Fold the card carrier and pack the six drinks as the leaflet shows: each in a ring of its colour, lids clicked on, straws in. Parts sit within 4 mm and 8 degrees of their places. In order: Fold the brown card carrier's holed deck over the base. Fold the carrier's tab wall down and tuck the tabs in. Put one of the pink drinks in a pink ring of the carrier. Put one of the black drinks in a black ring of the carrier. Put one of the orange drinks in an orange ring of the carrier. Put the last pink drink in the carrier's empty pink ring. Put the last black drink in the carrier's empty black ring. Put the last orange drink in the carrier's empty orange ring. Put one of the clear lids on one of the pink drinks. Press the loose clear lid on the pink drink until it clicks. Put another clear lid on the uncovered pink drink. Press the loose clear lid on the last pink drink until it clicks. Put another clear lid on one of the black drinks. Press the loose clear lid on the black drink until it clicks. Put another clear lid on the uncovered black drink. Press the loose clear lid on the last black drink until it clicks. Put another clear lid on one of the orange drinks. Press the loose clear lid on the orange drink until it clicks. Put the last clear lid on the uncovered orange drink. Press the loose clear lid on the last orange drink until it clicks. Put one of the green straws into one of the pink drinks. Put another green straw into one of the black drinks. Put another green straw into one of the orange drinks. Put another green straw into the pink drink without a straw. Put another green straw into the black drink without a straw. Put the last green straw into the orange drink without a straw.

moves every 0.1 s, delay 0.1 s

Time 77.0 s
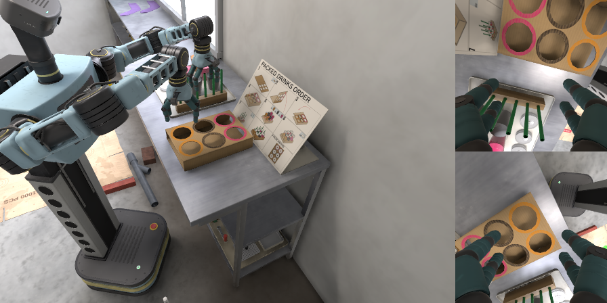C545 R458650446500600500400500506084t518450632i519550631m481550631r481450631e425594377 L475647500500600500425500434089t519552631i519448631m481448631r481552631e421623544

hold
hold
R499495499e500497501 L499495499e501496499
R499487498e500489501 L499487498e501488499
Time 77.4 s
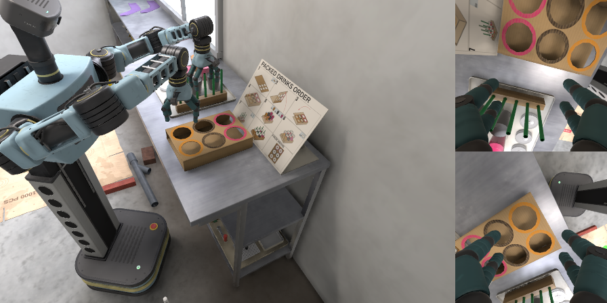C545 R458650446500600500400500505084t518450632i519550631m481550631r481450631e425594377 L475647500500600500425500434089t519552631i519448631m481448631r481552631e421623544

R499478498e500481501 L499477498e502480499
R498469499e500474502 L498469499e502474498
R498466499e500471502 L498466499e502471498
R498467499e500470502 L498466500e502470499
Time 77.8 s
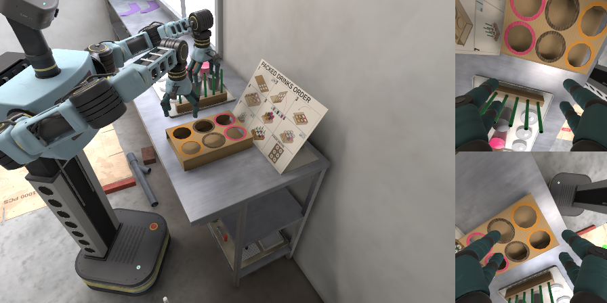C545 R458641446500600500400500506084t518450632i519550631m481550631r481450631e424587377 L475639500500600500425500434089t519552631i519448631m481448631r481552631e421616544

R499469499e500471502 L499469499e501470499
R499471499e500472502 L499470499e501471499
R499472499e500473501 L499471499e501472499
R498475499e501474501 L498474499e500473500
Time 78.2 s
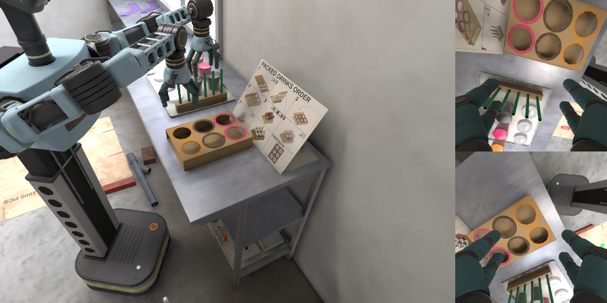C545 R458632446500600500400500505084t518450632i519550631m481550631r481450631e424578377 L475629500500600500425500434089t519552631i519448631m481448631r481552631e422607543

R498481499e502478501 L498481499e499477501
L498489499
hold
hold
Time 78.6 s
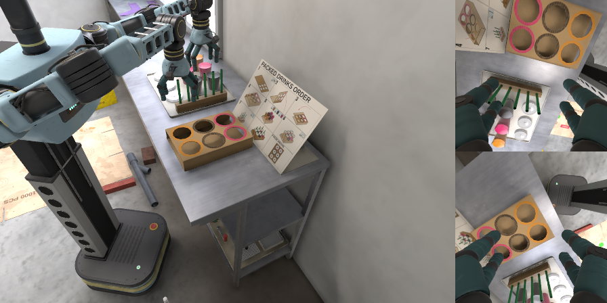C545 R458628446500600500400500505084t518450632i519550631m481550631r481450631e425572377 L475625500500600500425500434089t519552631i519448631m481448631r481552631e421601544

hold
hold
hold
R495494491 L495499509500498500500t500503500i500497500m500497500r500503500
R493491480 L491499520500497500500
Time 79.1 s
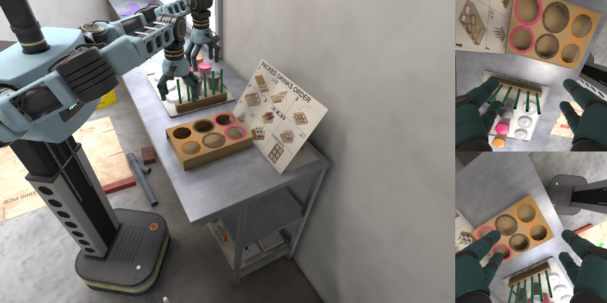C545 R458627446500600500400500505084t518450632i519550631m481550631r481450631e425572377 L475625500500600500425500434089t519552631i519448631m481448631r481552631e421601544

R488491464 L485499538500494500500r500503500
R484495450 L480498551500492500500e459493523
R480498439 L476498562500490500500
R478500432 L474498567501489500500
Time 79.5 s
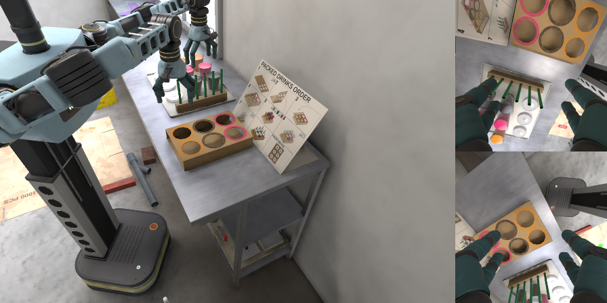C545 R455625435500600500400500506084t518450632i519550631m481550631r481450631e423569362 L471625512500600499430499429094t519555631i519445631m481445631r481555631e410599551

R478501429 L473499570501489500500
R478502428 L474499571501488500500
R478503428 L474499572501488500500e456497510
R477503428 L474499572501488500500e461499508
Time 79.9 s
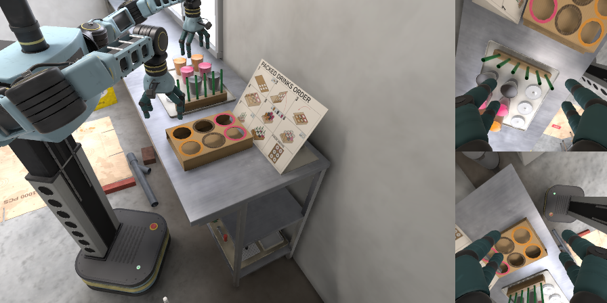C545 R449626414501600500400501506084t518450632i519550631m481550631r481450631e415569341 L464625534500600499439499421094t519555631i519445631m481445631r481555631e394597556

R477503428 L473499572501488500500e465497504
R477502428 L473499572501489500500e470497503
R477502427 L473499572501489500500e476498502
R477502427 L473501572501489500500e482499501
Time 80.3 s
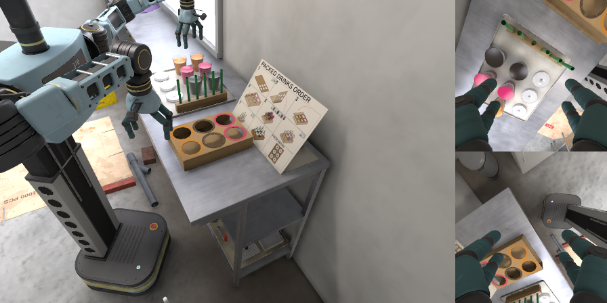C545 R442626392501600500400501506084t518450632i519550631m481550631r481450631e402574323 L456625557500600499449499414094t519555631i519445631m481445631r481555631e383596558

R478502428 L474508571501488500500e484498500
R478503428 L475518568501489500500
R477503428 L478533559501490500500
R476502428 L482548547502492500500
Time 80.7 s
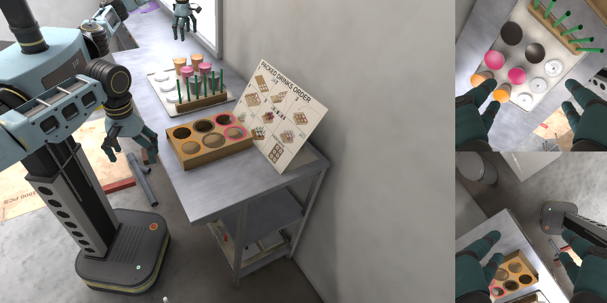C545 R436627369501600501400501505084t518450632i519550631m481550631r481450631e384583309 L448628579500600498460499408094t519555631i519445631m481445631r481555631e378596558

R475501429 L487561532
R474501429 L492569519
R472501429 L496571509501499500500
R470501430 L498569503e502506501
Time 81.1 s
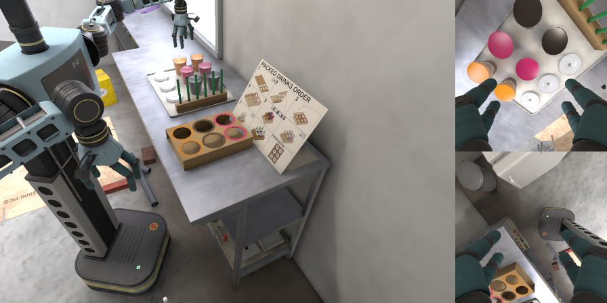C545 R429627348501600501400501505084t518450632i519550631m481550631r481450631e366594304 L445646590500600500465499406094t519555631i519445631m481445631r481555631e375596557

R468501434 L499558500e504507501
R467500439 L499544499
R471500450e465526505 L499527499
R477500462
